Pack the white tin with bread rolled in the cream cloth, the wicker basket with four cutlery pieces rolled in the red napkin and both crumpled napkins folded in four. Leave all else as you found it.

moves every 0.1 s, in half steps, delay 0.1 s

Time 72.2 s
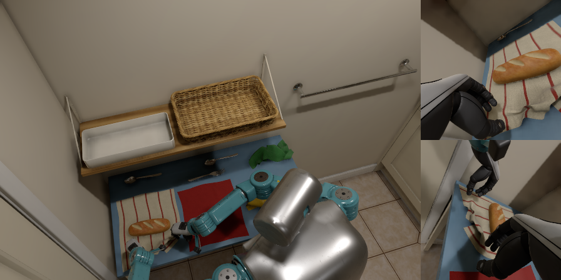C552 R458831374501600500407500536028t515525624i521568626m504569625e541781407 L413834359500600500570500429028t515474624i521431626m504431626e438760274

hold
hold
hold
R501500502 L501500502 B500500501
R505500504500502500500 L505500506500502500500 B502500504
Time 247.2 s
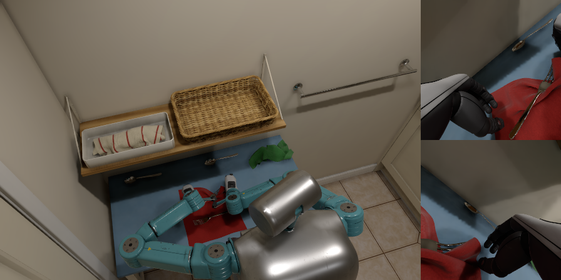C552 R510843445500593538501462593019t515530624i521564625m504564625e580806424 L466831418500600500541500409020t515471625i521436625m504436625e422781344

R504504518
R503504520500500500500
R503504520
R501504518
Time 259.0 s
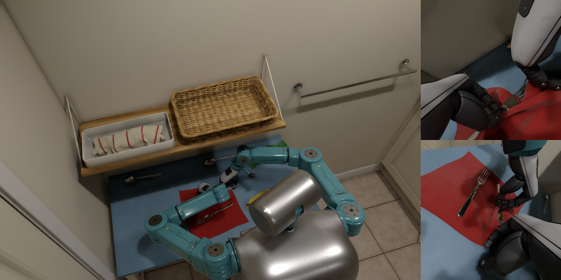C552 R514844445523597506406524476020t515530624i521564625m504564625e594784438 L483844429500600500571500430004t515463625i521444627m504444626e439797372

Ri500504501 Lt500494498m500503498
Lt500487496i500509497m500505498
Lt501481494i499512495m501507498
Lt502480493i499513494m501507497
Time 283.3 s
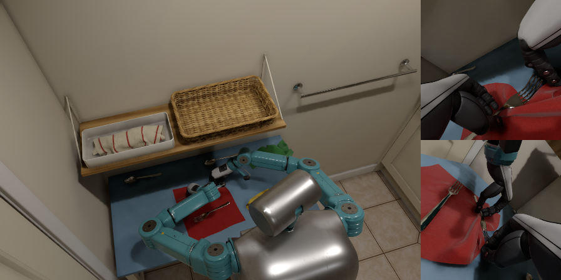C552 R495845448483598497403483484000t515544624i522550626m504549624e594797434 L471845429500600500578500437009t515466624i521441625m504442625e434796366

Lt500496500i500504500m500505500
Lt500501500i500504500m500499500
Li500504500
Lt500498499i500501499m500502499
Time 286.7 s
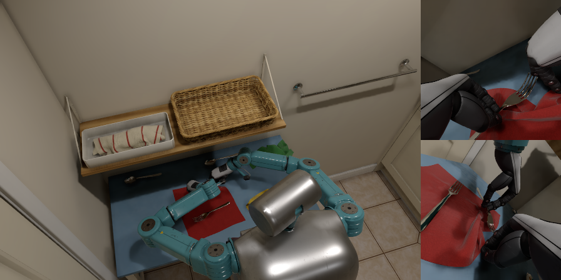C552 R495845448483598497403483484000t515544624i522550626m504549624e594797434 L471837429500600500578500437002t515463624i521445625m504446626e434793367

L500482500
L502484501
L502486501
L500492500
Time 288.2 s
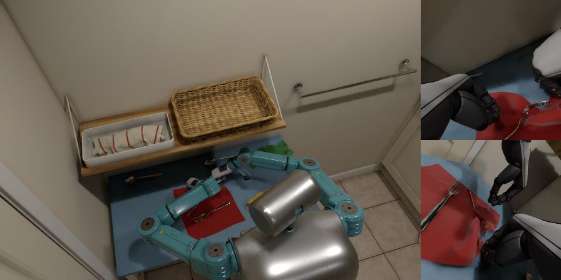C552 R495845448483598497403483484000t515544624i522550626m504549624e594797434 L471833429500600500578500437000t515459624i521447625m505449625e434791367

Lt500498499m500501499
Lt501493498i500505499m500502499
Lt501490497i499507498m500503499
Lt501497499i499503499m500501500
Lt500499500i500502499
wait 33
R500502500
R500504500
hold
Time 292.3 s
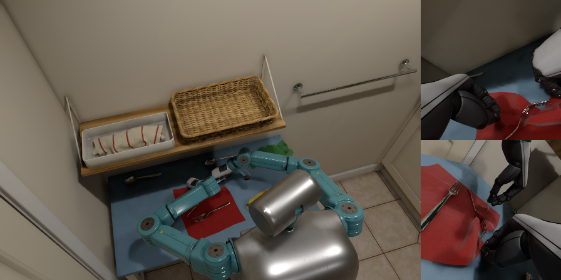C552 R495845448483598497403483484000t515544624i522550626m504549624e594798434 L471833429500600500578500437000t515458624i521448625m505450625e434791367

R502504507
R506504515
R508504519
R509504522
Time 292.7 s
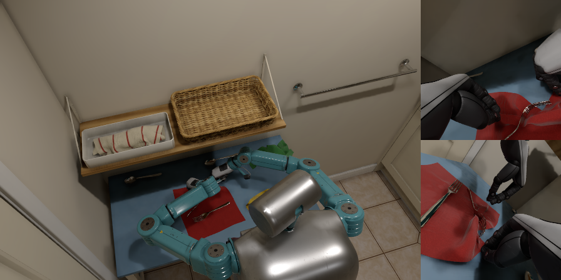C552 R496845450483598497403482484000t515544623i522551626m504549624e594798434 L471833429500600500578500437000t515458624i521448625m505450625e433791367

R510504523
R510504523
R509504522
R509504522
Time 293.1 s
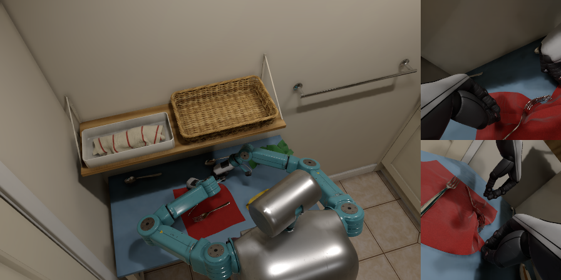C552 R498845455483598497403482484000t515544623i522551626m504549624e594797434 L471833429500600500578500437000t515458624i521448625m505450625e433791367

R509504522
R510504523
R510504523
R509504522
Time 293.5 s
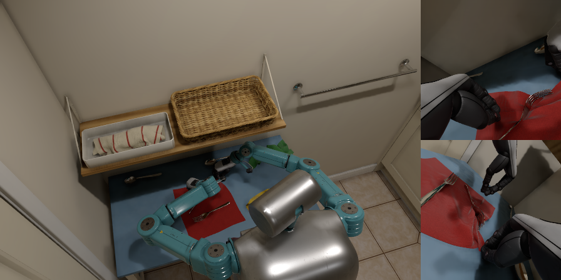C552 R500845459483598497403482484000t515544623i522551626m504549624e593797434 L471833429500600500578500437000t515458624i521448625m505450625e433791367

R509504522
R509504522
R510502523
R510504520
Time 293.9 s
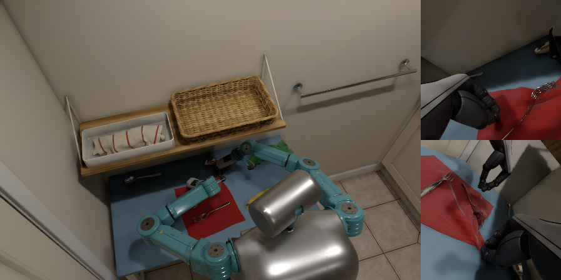C552 R501845463483598497403482484000t515544623i522551626m504549624e592797434 L471833429500600500578500437000t515458624i521448625m505450625e433791367

R508504516
hold
hold
Rt502510496i498491496
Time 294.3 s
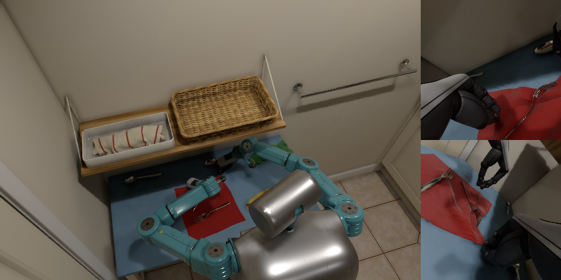C552 R502845465483598497403483484000t515544623i522552626m504550625e592796434 L471833429500600500578500437000t515458624i521448625m505450625e433791367

Rt501504498i499495498m500499500
Rt500501499i499497499m500501500
R502502501t500501499i500497499 L499500502
R500496500t500501500m501500500 L490498503500504500500
R500488500501502498500t500503499i500496498m501498500 L482496504500506500500
R498482499t500501499i500498499m501500500 L476494505500508500500t501500500i500501500m500499500
R498482496501504498500t500498500i500502500m500503500 L474494505500508500500t500502500i500498500m500497500
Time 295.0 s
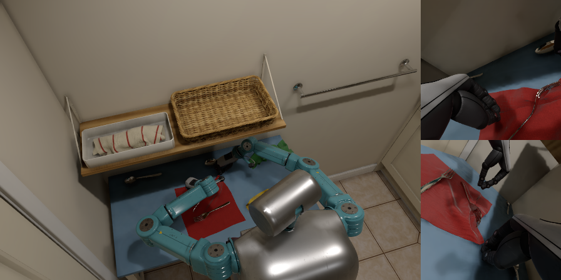C552 R502844465483599498403483484000t514542624i522551625m505550625e593795434 L469833429500600500576500435000t515458624i521448625m505450625e432790365

R496484495500504497500t500494500i500506500m499506500 L470494507500508500500t500504500i500496500m500494500
R495482494500506497500 L468494509500510500500
R494482491500506497500t500495500i499505500m500504500 L464494511500510500500t500504501i500496501m500495501
R494484491500506497500t500496501i499504501m500503501 L462496511500512500500t500504500i500497500
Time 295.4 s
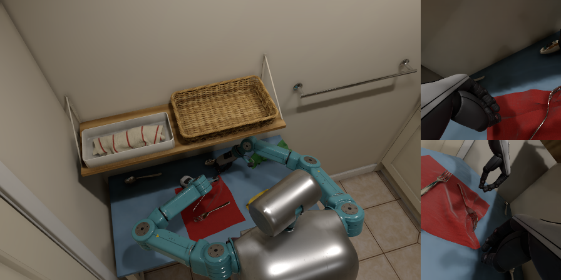C552 R501840464485599499402485488004t514537623i522556625m504556625e594793435 L462831431500600500571500430003t515462624i521444625m505444625e429788360

R491484488500508497500i499502500 L456496512500512500500m500498500
R488484483501510496500t501496501i500503500m500504500 L452498514500514500500i500498500m500498500
R481484476500514493500t501498501 L445498516502516501500t500502500i500497500m500498500
R473484470499518492500t501499500i500502500 L438500519502516501500t500503500i500497500m500497500
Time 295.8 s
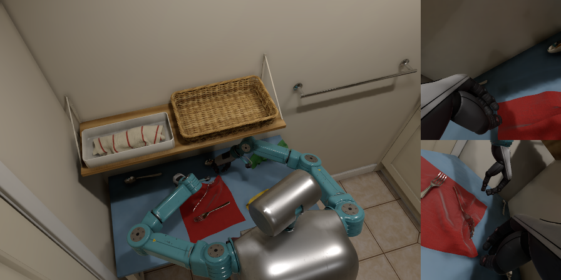C552 R499837460488599500401488494012t515533624i521560626m504559625e594791436 L453831434500600499564500423009t515465624i521441625m504441625e426785354

R465486464499520492500t500498500i500503500m500503500 L429500521502518501500i500497500m500497500
R463486462500520493500i500502500e473472500 L421500525502520501500t500503500i500497500m500497500
R464490461500520493500t500497500i500503500m500503500 L415500526503520502500t501503500m500497500
R466492462500518493500 L413500529506520502500t501503500i500497500m500497500
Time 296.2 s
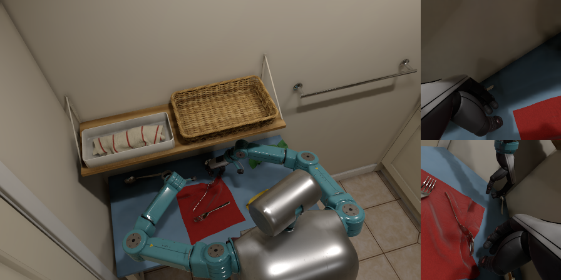C552 R492833453494600501401494508017t515531625i521563626m504563625e588786436 L437831439499600500553501415016t515469624i521437625m504437625e424783348

R469498462498518493500 L417500530504520501500
R470502463499516494500 L422500531504518501500t500502500e499492502
R472504464498514496500 L433500529505516504500e500492510
R477506468500514497500 L442500527503516502500
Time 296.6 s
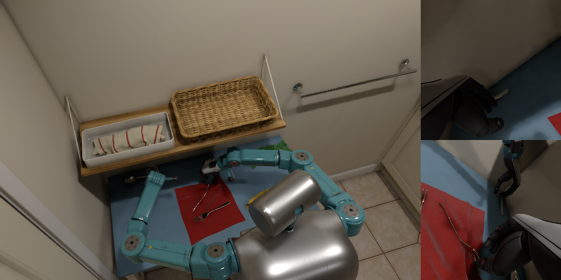C552 R486833445499600501402499521020t515529625i521564626m504564625e582784434 L420831445499600504541504409021t515471624i522435625m504435625e423782349

R485506476500510497500 L452502524503514502500
R491506486 L457502520503510502500
R496508495500502500500 L464506518503508502500
R498508499 L468506519502508501500
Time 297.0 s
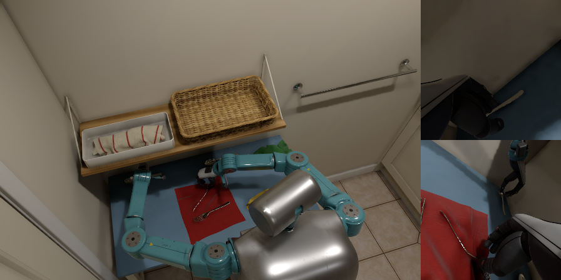C552 R483835441500600500404500526020t515529625i521564626m504564625e579785432 L410831450498600506532506406022t515472624i522435625m504435625e425782353

R500508500 L471508516502508501500
R500510500 L476508515503506500500
R500510500 L479508512502506501500
R500510500 L482508514502506501500
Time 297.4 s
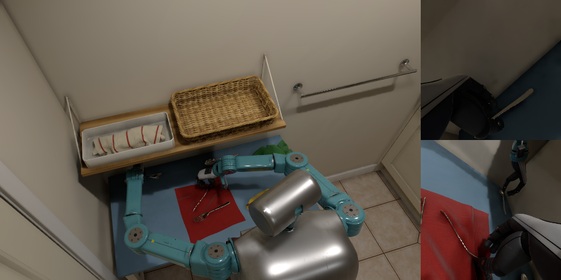C552 R483837441500600500404500527020t515529625i521564626m504564625e579786432 L404833454498600507527508404022t515472624i522435625m504435625e426783357

R500510500 L483508512502504501500
R500510500 L487508510
L492504507502502501500
L498502503
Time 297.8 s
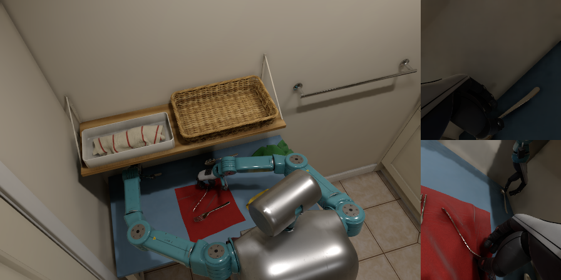C552 R483838441500600500404500527020t515529625i521564626m504564625e579787432 L401834456498600508525508403022t515472624i522435625m504435625e428784360

hold
hold
hold
R500502500
R500504500
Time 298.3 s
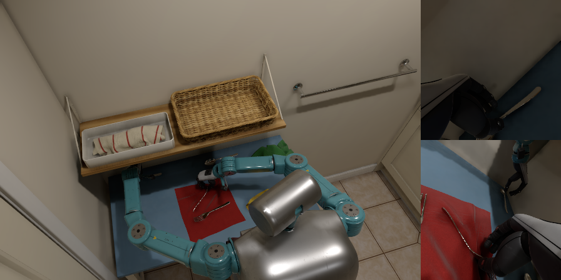C552 R483839441500600500404500527020t515529625i521564626m504564625e579787432 L401834456497600509524509403022t515472624i522435625m504435625e428784360

R498508499
R498510499
R501510498
R501510498
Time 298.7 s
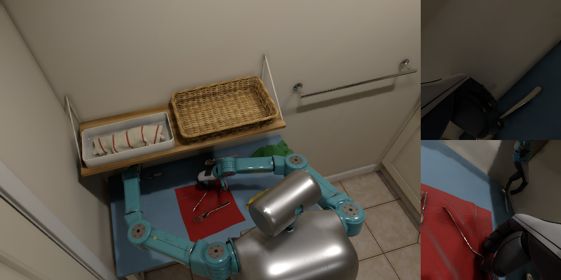C552 R483840441500600500404500527020t515529625i521564626m504564625e579788432 L401834456497600508524509403022t515472624i522435625m504435625e428784360

R500510500
R500510500
R500510500
R500508500498500499500
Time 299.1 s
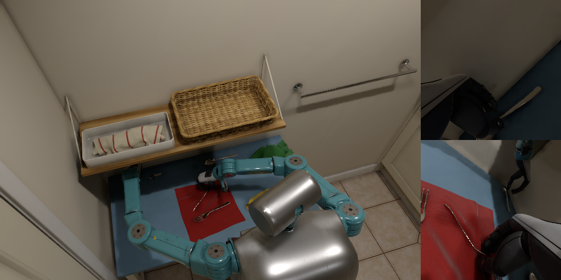C552 R483842440500600500404500527020t515529625i521564626m504564625e579789431 L401834456497600508524509403022t515472624i522435625m504435625e428784360

R498506499
R500502500500500500500
hold
hold
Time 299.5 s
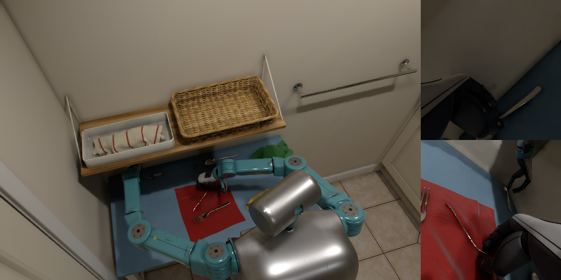C552 R483843440500600500404500527020t515529625i521564626m504564625e578789431 L401834456497600508524509403022t515472624i522435625m504435625e428784360

hold
Rt500504500i500497500m500498500
Rt500506500i500494500m500495500
Rt500506500
Rt500505500i500494500m500495500
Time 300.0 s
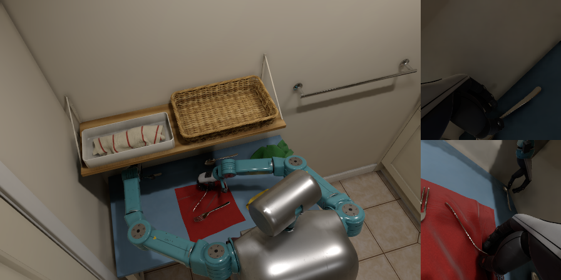C552 R483843440500600500404500527011t515534625i521560626m504560625e578789431 L401834456497600508524509403022t515472624i522435625m504435625e428784360

Rt500505500i500494500m500495500
Rt500505500i500494500m500495500
Rt500505500i500493500m500495500
Rt500501500m500499500
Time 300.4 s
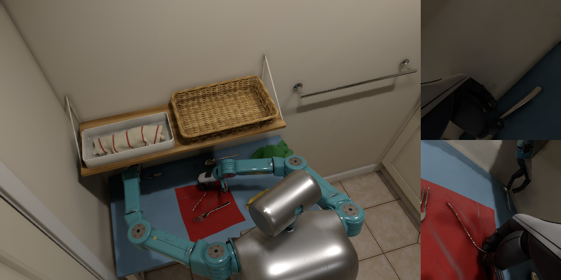C552 R483843440500600500404500527001t515538625i522553626m504555626e578789431 L401834456497600508524509403022t515472624i522435625m504435625e428784360

Rt501511497i499493498m500497499
Rt502519493i498488495m500494497
Rt503525490i498485493m501492496
hold
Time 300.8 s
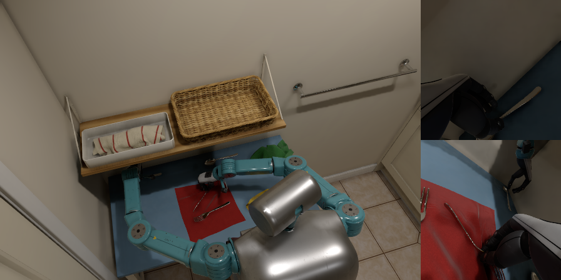C552 R483843440500600500404500527000t515540625i521552626m504554625e578789431 L401834456497600508524509403022t515472624i522435625m504435625e428784360

hold
hold
hold
R498498499
R498494499
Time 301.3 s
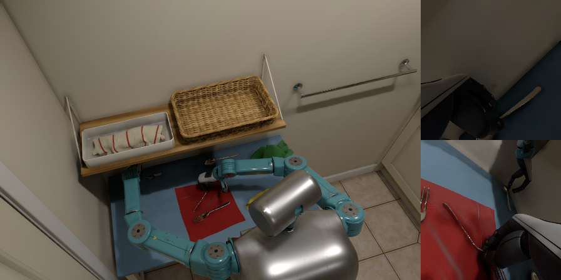C552 R483843440500600500404500527000t515540625i522552626m505554625e578789431 L401834456497600508524509403022t515472624i522435625m504435625e428784360

R500490500
R500486500
R500484500
R501484498
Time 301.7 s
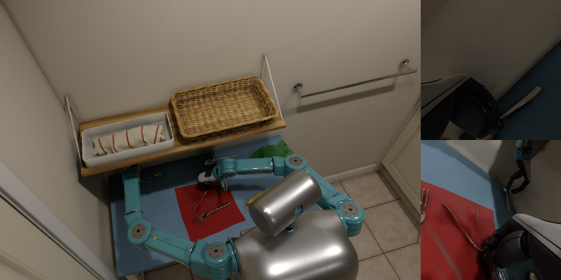C552 R483841440500600500404500527000t515540625i522552626m505554625e579788431 L401834456497600508524509403022t515472624i522435625m504435625e428784360

R501484498
R502486497500502500500
R502488497
R502490497500502500500e505488504
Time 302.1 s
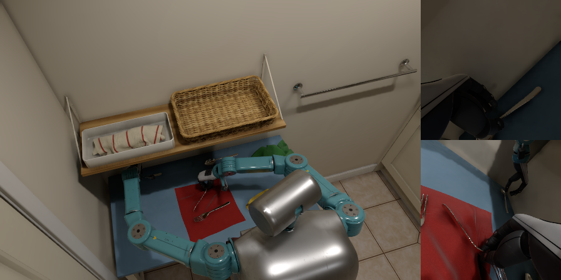C552 R483838440500600500404500528000t515540625i522552626m505554625e579787432 L401834456497600508524509403022t515472624i522435625m504435625e428784360

R501492498
hold
hold
hold
hold
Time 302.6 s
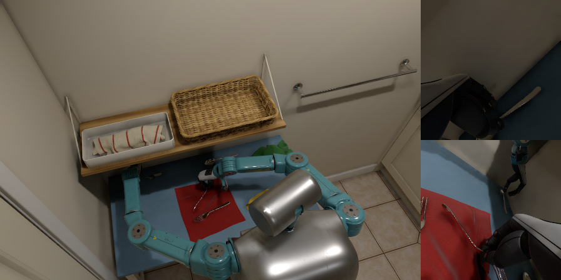C552 R483837440500600500404500528000t515540625i522552626m505554625e579785432 L401834456497600508524509403022t515472624i522435625m504435625e428784360

R503500492499506502500
R508498486498512503500
R512498481496514502500
R513498480496516502500
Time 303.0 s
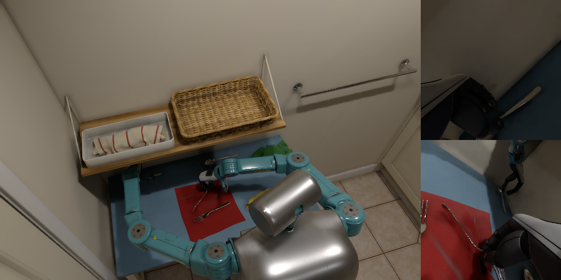C552 R485836437499600498406499535000t515540625i522552626m505554625e581786433 L401834456497600508524509403022t515472624i522435625m504435625e428784360

R514498475496520502500
R515500474496522502500
R516500472497524500500
R518500469498526499500
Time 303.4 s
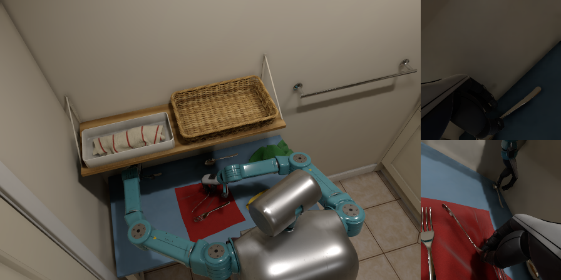C552 R488836432497600496413499549000t515540625i522552626m505554625e583787433 L401834456497600508524509403022t515472624i522435625m504435625e428784360

R521504468498528499500
R520506470500526500500
R518508473500524500500e497506498
R515508474500522500500e494504495
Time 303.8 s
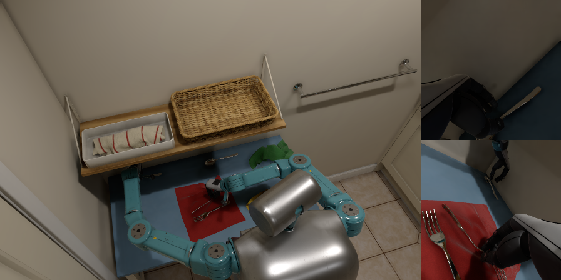C552 R492837425496600496424499565000t515540625i522552626m505554625e583789433 L401834456497600508524509403022t515472624i522435625m504435625e428784360

R514508478500520500500
R513508482500518500500
R508506489
R502502497500504497500
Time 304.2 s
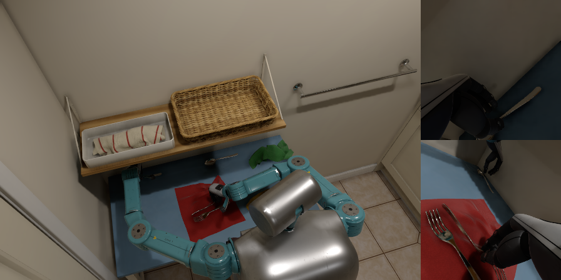C552 R494839422496600497432499573000t515540625i522552626m505554625e582791432 L401834456497600508524509403022t515472624i522435625m504435625e428784360

hold
R500498500500500500500
hold
hold
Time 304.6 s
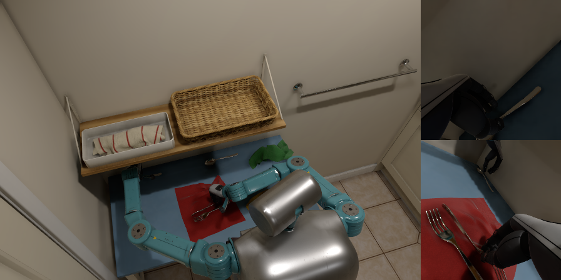C552 R494839422496600497432500574000t515540625i522552626m505554625e582791432 L401834456497600508524509403022t515472624i522435625m504435625e428784360

R500502500
R500504500
R500506500
R500508500
R500510500
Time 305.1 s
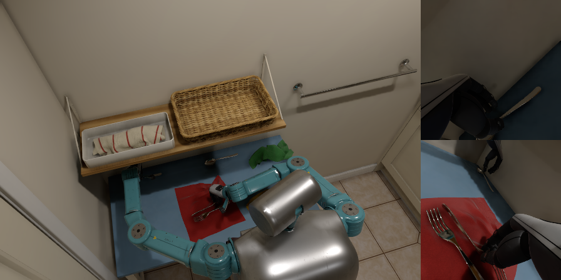C552 R495840422496600497432500574000t515540625i522552626m505554625e582792432 L401834456497600508524509403022t515472624i522435625m504435625e428784360

R500510500
R500510500
R500510500
R500510500
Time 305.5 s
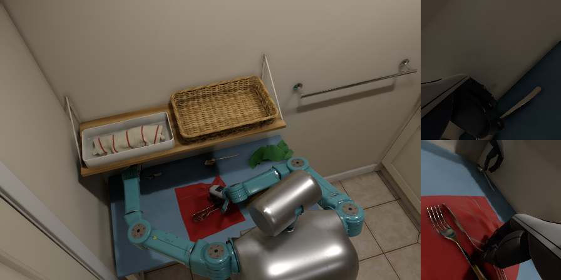C552 R494842421496600497432500574000t515540625i522552626m505554625e582793431 L401834456497600508524509403022t515472624i522435625m504435625e428784360

R500508500
R502506501
hold
hold
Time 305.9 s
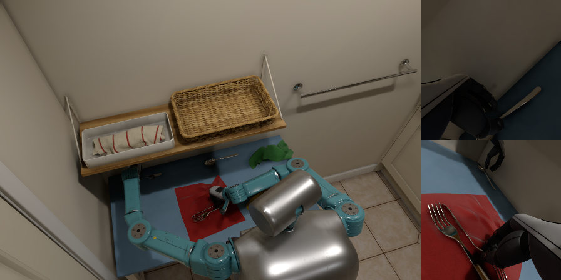C552 R495843422496600497432500574000t515540625i522552626m505554625e582794431 L401834456497600508524509403022t515472624i522435625m504435625e428784360

hold
Rt502512496i499493497m500496498
Rt499500500i500499500m500499500
Rt500499500i500501500m500501500
R500502500501500498500t500499500i500501500m500502500
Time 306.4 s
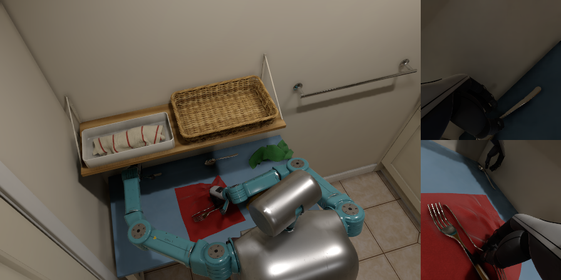C552 R495843422496600497432500574000t515539625i522553626m505555626e582794431 L401834456497600508524509403022t515472624i522435625m504435625e428784360

Rt500499500i500502500m500503500
Rt500498500i500503500m500503500
Rt500493499i500508499m500506500
Rt500495499i499507499m500504500
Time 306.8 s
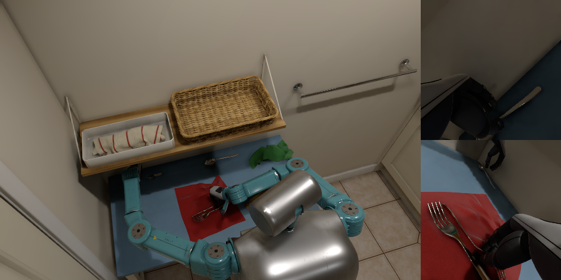C552 R495844422497600497432500574005t515536625i522555626m505558626e582794431 L401834456497600508524509403022t515472624i522435625m504435625e428784360

Rm499502500
hold
hold
R498496499
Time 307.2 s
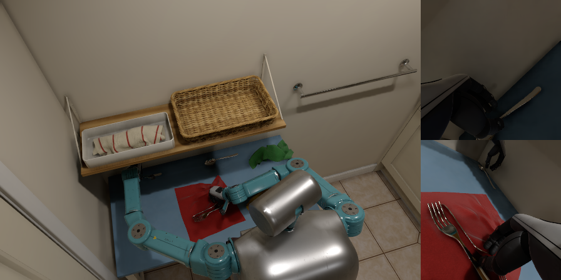C552 R495843422497600497432500574014t515532624i521562625m504561626e582794431 L401834456497600508524509403022t515472624i522435625m504435625e428784360

R498490499497500500500
R500488500
R500486500
R499484502
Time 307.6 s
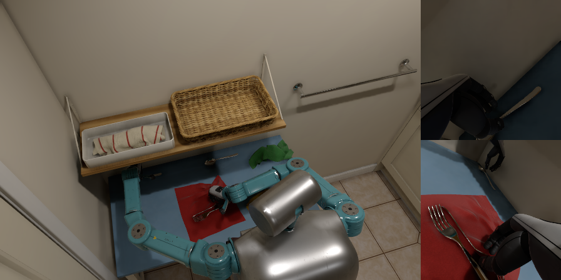C552 R495842421497600496432501574014t515532624i521562625m504561626e582793431 L401834456497600508524509403022t515472624i522435625m504435625e428784360

R499482502
R500482500
R500480503t500499500i500501500m500501500
R500478510501504498500e496480505
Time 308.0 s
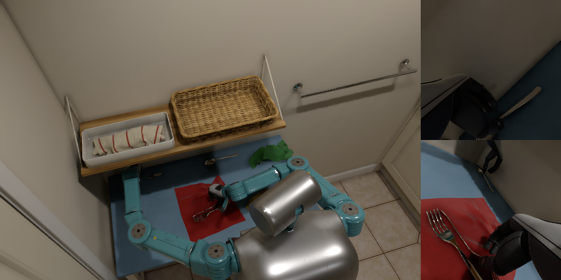C552 R494837422497600496432501574015t515532624i521562625m504561626e582791432 L401834456497600508524509403022t515472624i522435625m504435625e428784360

R501478516502506497500t500497500i500502500m500503500
R501482518502508497500
R500484520502508497500t500497500i500502500m500503500
R499484522502508497500
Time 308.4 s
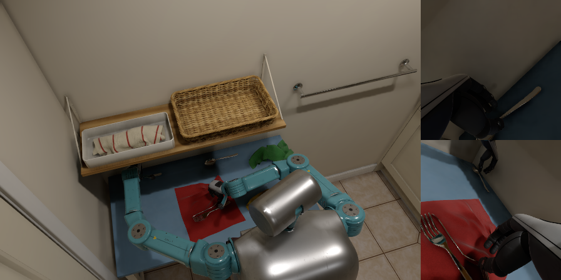C552 R495833426499600498436501577020t515529624i521564625m504565626e581787432 L401834456497600508524509403022t515472624i522435625m504435625e428784360

R500486520502508497500
hold
hold
R500500500
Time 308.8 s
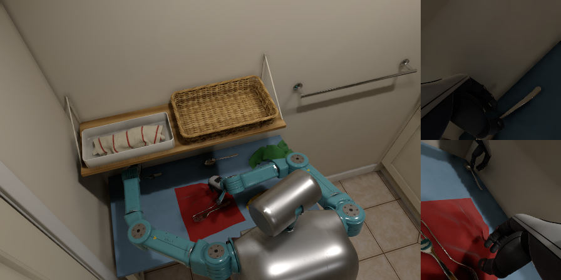C552 R495831428500600499439501579022t514528624i521565625m504566626e580786432 L401834456497600508524509403022t515472624i522435625m504435625e428784360

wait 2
R501498518500502500500 L499500502498500499500
R504496538500504500500t501501500m500499500 L498500503
R506496549500506500500
R507498548503506500500 L498500503
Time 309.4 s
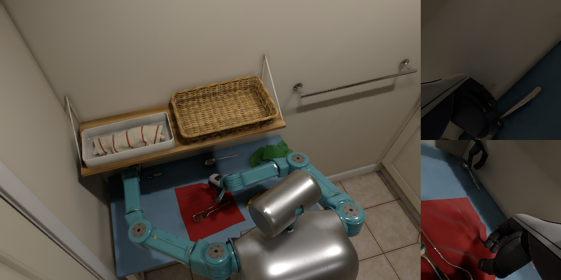C552 R495831433500600499441501580022t515528624i521565625m504565626e581785433 L401835457498600508524508403022t515472624i522435625m504435625e428784361

R507498550503506500500 L496500505498500499500
R505498554500506500500i500501500 L498502506
R507500558500508500500i500500501e508490506 L498502506
R505500559502510501500i500499500e506490505 L498502503
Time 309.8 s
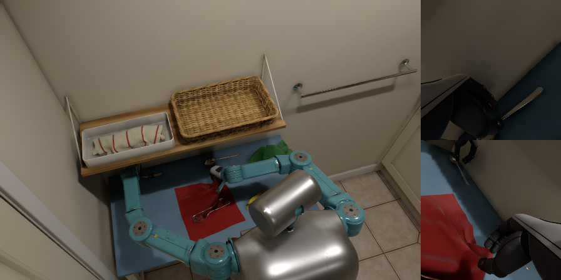C552 R496830444500600499445501583021t515529624i521565625m504565626e583784434 L401835457499600507524507403022t515472624i522435625m504435625e429784363

R506498562502510501500i500499500e505492504 L498502503498500499500
R505498566502510501500e503494502 L496504505
R506500572502510501500 L496506505t500496500i499502500m500501500
R506502575503512500500 L498506503497500500500t500499500i500501500
